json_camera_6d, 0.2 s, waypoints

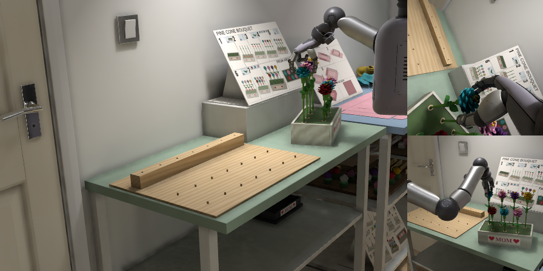R 343 -225 1803, 8 91 40, -93 -8 35, 58, tips 13 4 104, 20 74 105, 5 74 105, -8 33 55. Base. Camera 1311, -5 -96 -27
{"arm": {"position": [0.343, -0.225, 1.803], "rotation": [-0.350, 0.400, -0.847, -0.934, -0.076, 0.350], "gripper": 0.058, "thumb": [0.013, 0.004, 0.104], "index": [0.020, 0.074, 0.105], "middle": [0.005, 0.074, 0.105], "ring": [-0.008, 0.033, 0.055]}, "base": [0.000, 0.000, 0.000]}

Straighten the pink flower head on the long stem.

{"arm": {"position": [0.348, -0.284, 1.812], "rotation": [-0.342, 0.401, -0.850, -0.937, -0.074, 0.342], "gripper": 0.057, "thumb": [0.013, 0.004, 0.104], "index": [0.020, 0.074, 0.105], "middle": [0.005, 0.075, 0.105], "ring": [-0.008, 0.033, 0.055]}, "base": [0.000, 0.000, 0.000]}
